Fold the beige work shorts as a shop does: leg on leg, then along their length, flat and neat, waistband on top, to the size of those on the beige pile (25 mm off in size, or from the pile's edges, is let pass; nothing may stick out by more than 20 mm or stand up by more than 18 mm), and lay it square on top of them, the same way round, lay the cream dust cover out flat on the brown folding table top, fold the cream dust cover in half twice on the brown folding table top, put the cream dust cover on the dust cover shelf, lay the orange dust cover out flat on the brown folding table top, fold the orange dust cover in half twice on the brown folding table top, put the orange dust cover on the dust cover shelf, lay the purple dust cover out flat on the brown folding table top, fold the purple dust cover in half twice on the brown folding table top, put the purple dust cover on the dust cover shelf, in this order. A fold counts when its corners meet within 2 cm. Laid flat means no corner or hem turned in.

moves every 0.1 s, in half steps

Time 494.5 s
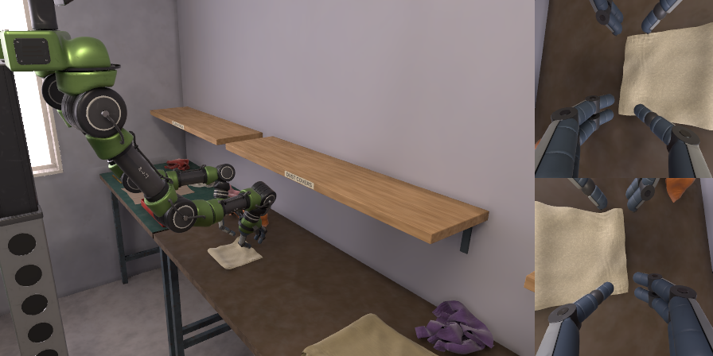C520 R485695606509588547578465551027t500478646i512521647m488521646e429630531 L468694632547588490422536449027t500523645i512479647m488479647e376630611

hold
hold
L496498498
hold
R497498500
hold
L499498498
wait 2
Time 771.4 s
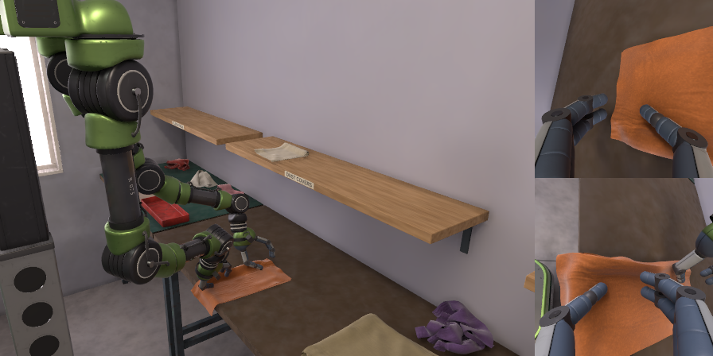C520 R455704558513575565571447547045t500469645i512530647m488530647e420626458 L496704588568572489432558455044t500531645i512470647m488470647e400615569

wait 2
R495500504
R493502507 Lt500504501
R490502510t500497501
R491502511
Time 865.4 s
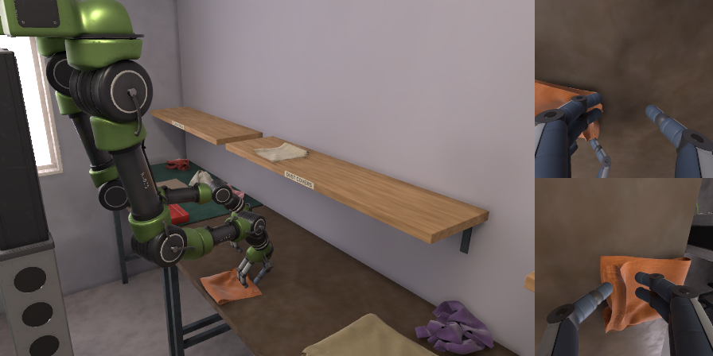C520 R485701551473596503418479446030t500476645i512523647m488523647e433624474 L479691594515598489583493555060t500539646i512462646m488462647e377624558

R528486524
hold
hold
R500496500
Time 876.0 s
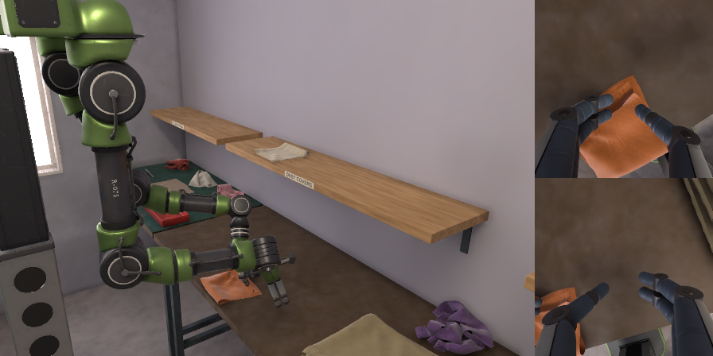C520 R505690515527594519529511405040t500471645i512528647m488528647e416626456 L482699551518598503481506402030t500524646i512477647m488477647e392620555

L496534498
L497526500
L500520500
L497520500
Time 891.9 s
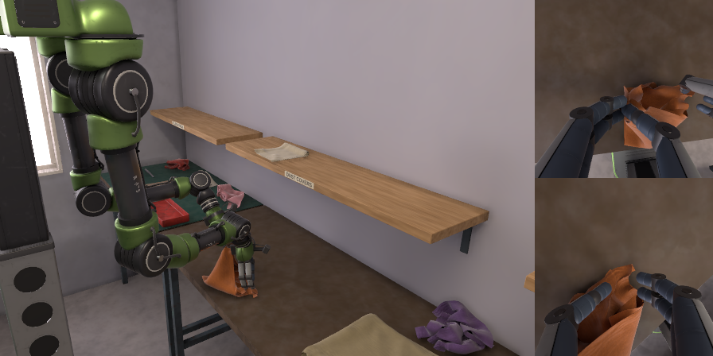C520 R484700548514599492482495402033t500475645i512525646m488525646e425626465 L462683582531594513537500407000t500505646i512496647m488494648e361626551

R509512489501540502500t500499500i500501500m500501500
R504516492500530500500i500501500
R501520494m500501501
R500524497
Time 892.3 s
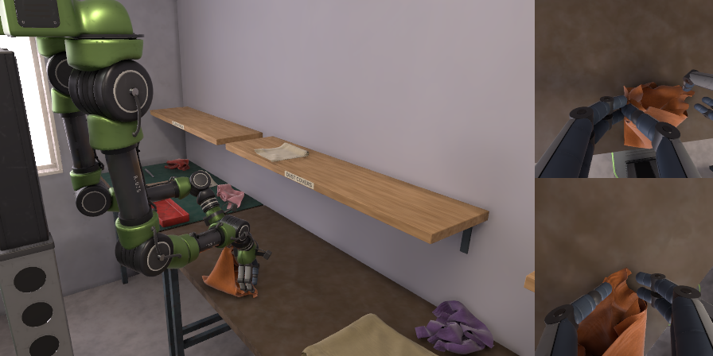C520 R485703547511599490465495407033t500475645i512525646m488525646e425626466 L462683582531594513537500407000t500505646i512496647m488494648e361626551

R499524498
R499526498
R497524500
hold
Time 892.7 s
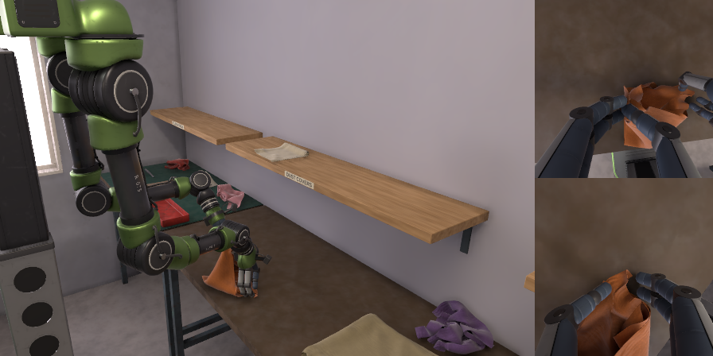C520 R485707546511599490464495407034t500474645i512525646m488525647e426626467 L462683582531594513537500407000t500505646i512496647m488494648e361626551

hold
R499504498
Rt500498501
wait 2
Rt500506501i500492500m500491500
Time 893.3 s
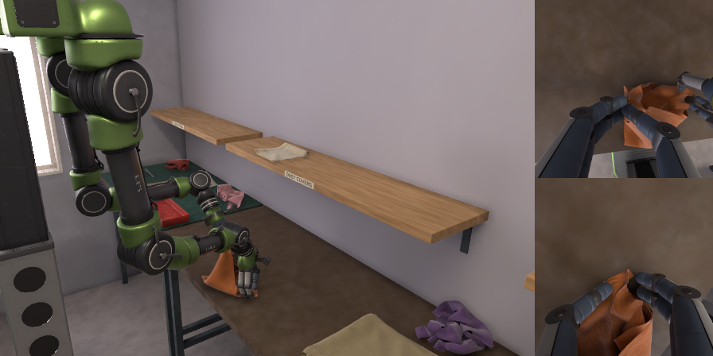C520 R485708547512599490464495407032t500476645i512525646m488525647e426626467 L462683582531594513537500407000t500505646i512496647m488494648e361626551

Rt500510501i500489501m500487500
Rt500510501i500489501
Rt500504499i500498499m500497499
Rt500508498i500495498m500494498
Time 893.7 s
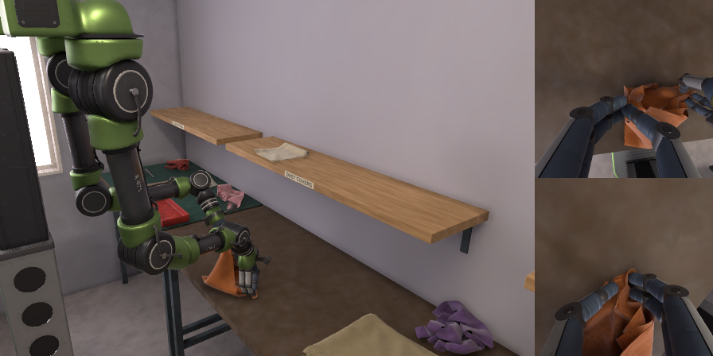C520 R485708547512599491464496407013t500484646i512515647m488514647e426626467 L462683582531594513537500407000t500505646i512496647m488494648e361626551

Rt500510496i500493497m500493497
Rt500509497m500493498
hold
Rt500502500i500498500
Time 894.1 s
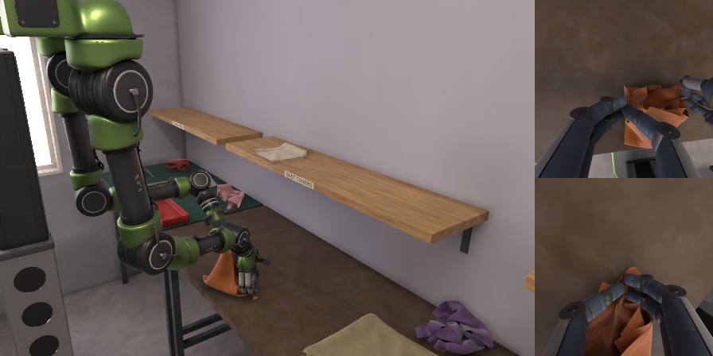C520 R485708546512599490464495407000t500492642i512509644m488509645e426626467 L462683582531594513537500407000t500505646i512496647m488494648e361626551

hold
Rm500497500
hold
Rt500500501m500498500
Rt500499501i500501501m500499500
Rt500498501
Rm500500501
Rt500498501
R499498498t500498501i500501500
R499498498t500498501m500501500
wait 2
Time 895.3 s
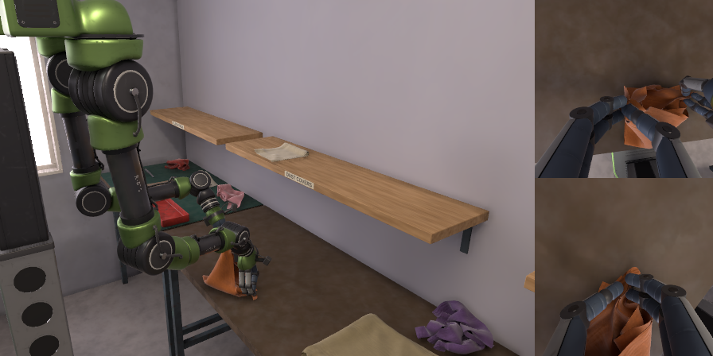C520 R485708546511599490464495407003t500490644i512510646m488509646e426626467 L463683582531594513537500407000t500505646i512496647m488494648e361626551

Rt500499500i500499500m500499500
Rt500504498i500496499m500496499
Rt500509496i500492497m500492497
Rt500512494i500490496m500490496
Rt500510495
hold
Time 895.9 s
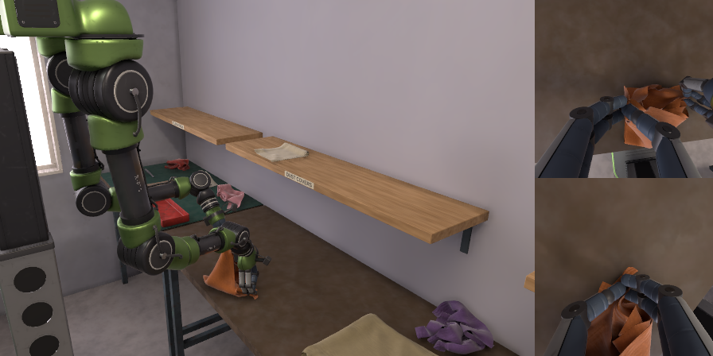C520 R485708546512599490464495407000t500494643i512505644m488507645e426626467 L462683582531594513537500407000t500505646i512496647m488494648e361626551

R499496498t500509496
R499488498
R497478500
R498470501
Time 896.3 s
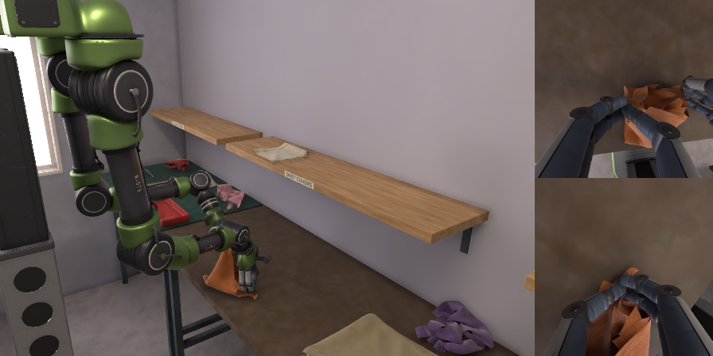C520 R485706547512599490464495407000t500494643i512504644m488507645e426626467 L462683582531594513537500407000t500505646i512496647m488494648e361626551

R497466500
R499466498
R499466498
R499466498
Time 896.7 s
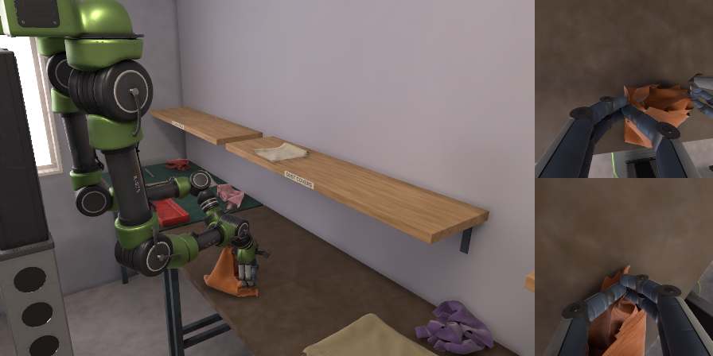C520 R485701547512599490464495407000t500494643i512504644m488507645e425626466 L462683582531594513537500407000t500505646i512496647m488494648e361626551

R500466497
hold
R499486498
hold
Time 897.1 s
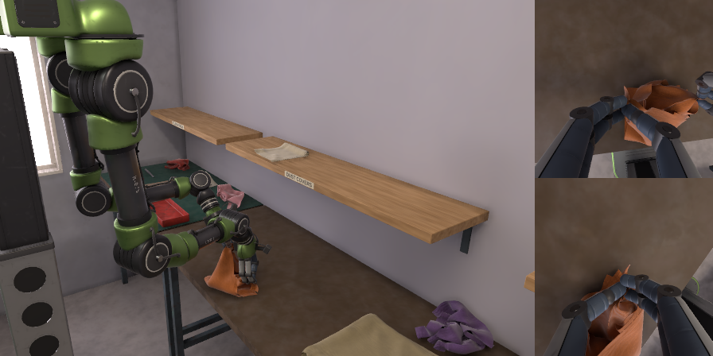C520 R485697546512599490464495407000t500494643i512504644m488507645e424626465 L462683582531594513537500407000t500505646i512496647m488494648e361626551

R500496500
hold
hold
hold
hold
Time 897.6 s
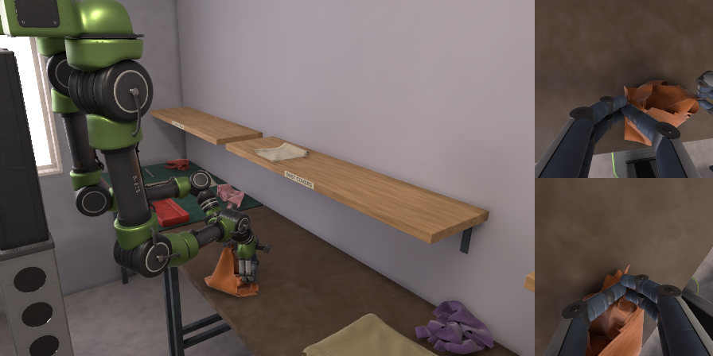C520 R485697547512599490464495407000t500494643i512504644m488507645e424626465 L462683582531594513537500407000t500505646i512496647m488494648e361626551

R501484494502488496500 L497492500500494500500
R502468489503476493500 L497484500500488500500
R505456484503466490500 L497478500500482500500
R506450481503462490500 L497474500499480498500
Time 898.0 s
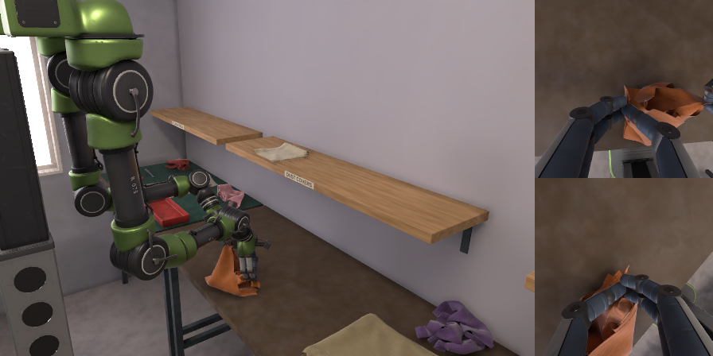C520 R486693545516598493475497403000t500494643i512504644m488507645e423626463 L462681582530594515543500410000t500505646i512496647m488494648e361626551

R506448478503460490500 L496474501499480498500
R506448481503458488500 L496474501500480500500
R506448481503458488500 L496474501500480500500
R507448483503458488500 L497474500502480499500
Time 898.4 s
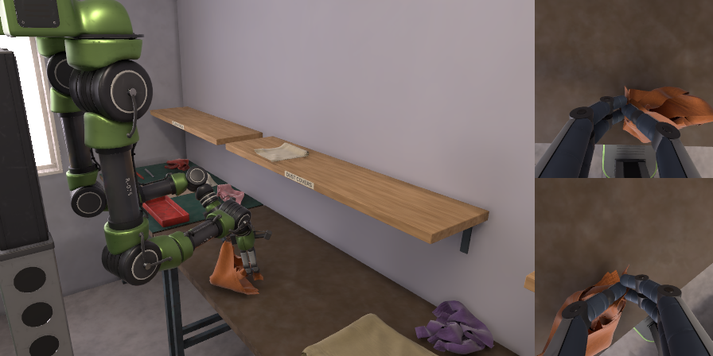C520 R487685542523597499497499400000t500494643i512504644m488507645e420626458 L462677582529594517552500415000t500505646i512496646m488494648e359626550

R509448481503460490500 L497474500502480499500
R509448481503460490500 L496474501500480500500
R509448481502460489500 L496474501500480500500
R509450481502458489500 L496474501500480500500
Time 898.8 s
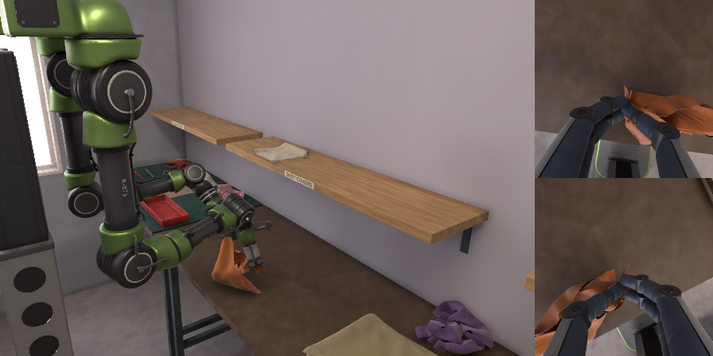C520 R489677540528596506519500402000t500494643i512504644m488507645e418626456 L461673583527594521561500421000t500505646i512496646m488494648e357626549

R509448481503458488500 L496474501500480500500
R508446480503460488500 L496472501502482499500
R507440475505472489500 L495458496503486498500
R507432468505484489500 L495442489505492494500
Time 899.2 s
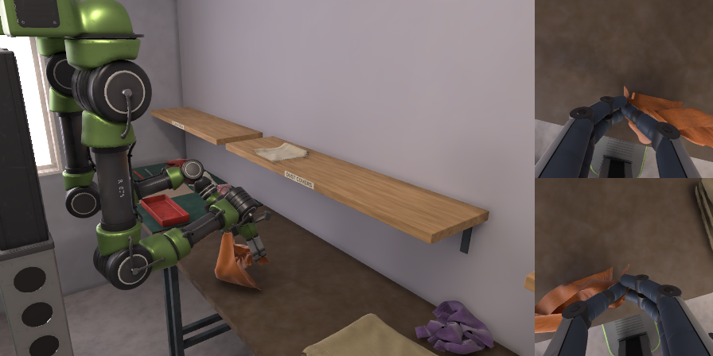C520 R490668537532594514538500408000t500494643i512504644m488507645e416626455 L461668583525594524568500427000t500505646i512496646m488494648e356626549

R507426463505494489500 L494426485507496493500
R506422461503498488500 L493420483509500491500
R508420460503500488500 L493420483509500491500
R508422460503500488500 L493420483509500491500
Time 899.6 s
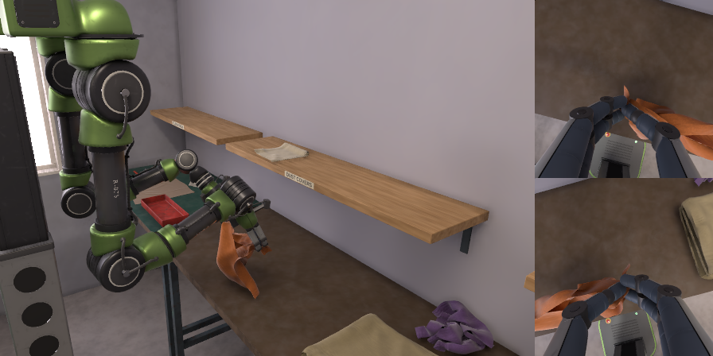C520 R492656531538591517540500408000t500494643i512504644m488507645e413626452 L460656580530591528569500427000t500505646i512496646m488494648e353626548

R508422460505500489500 L494420485510500490500
R507420463505500489500 L494420485510500490500
R506422464505500489500 L494424482509500491500
R505426466505500489500 L496428478507500493500
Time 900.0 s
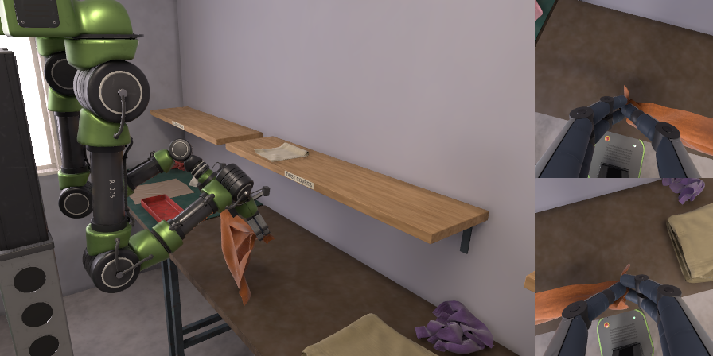C520 R493644525543588519540500408000t500494643i512504644m488507645e411626451 L460643578534588533569500427000t500505646i512496646m488494648e352626548

R505430466503500490500 L496430478507500493500
R504432468503500490500 L498432477507500493500
R504432468503500490500 L498432477507500493500
R504434468503500490500 L498430474507500493500
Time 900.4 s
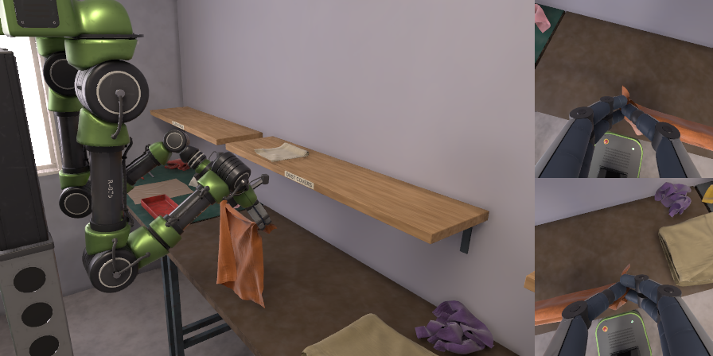C520 R494633520548585521540500408000t500494643i512504644m488507645e410626452 L460633574538585536569500427000t500505646i512496646m488494648e353626549

R504432468503502490500 L497430475507500493500
R503436470504502492500 L497434475505500494500
R501452477 L495452484
R499472486500500497500
